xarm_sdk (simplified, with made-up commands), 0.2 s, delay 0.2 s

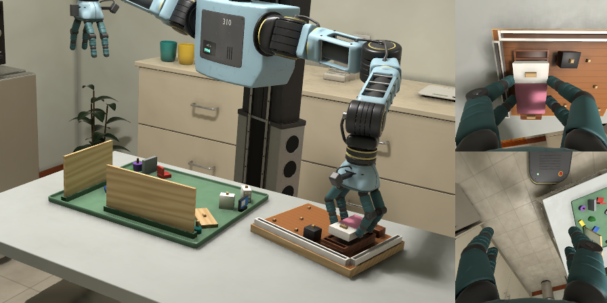R 432 -195 294, 0 0 -100, 0 100 0, 112, tips 19 -66 131, 19 66 131, -19 66 131, -19 -66 131. L 289 679 67, 0 0 -100, 10 -100 0, 44, tips 19 30 130, 19 -31 131, -19 -30 131, -19 30 131. Base. Camera 1240 1401 577, -61 -73 -31, -78 63 6
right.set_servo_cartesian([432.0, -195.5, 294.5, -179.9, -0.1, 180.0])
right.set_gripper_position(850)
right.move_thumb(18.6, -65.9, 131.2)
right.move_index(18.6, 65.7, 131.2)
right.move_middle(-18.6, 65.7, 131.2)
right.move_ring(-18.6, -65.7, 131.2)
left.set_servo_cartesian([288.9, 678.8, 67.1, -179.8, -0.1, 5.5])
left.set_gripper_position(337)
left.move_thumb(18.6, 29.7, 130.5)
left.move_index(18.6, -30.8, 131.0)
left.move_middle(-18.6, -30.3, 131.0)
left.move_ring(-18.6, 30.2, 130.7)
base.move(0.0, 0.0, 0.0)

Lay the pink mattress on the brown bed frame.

right.set_servo_cartesian([432.0, -195.4, 294.5, -180.0, -0.1, 180.0])
left.set_servo_cartesian([288.8, 677.9, 59.4, -179.8, 0.0, 5.0])
left.set_gripper_position(227)
left.move_thumb(18.6, 16.2, 127.2)
left.move_index(18.6, -9.0, 125.2)
left.move_middle(-18.6, -9.6, 125.2)
left.move_ring(-18.6, 9.7, 125.1)
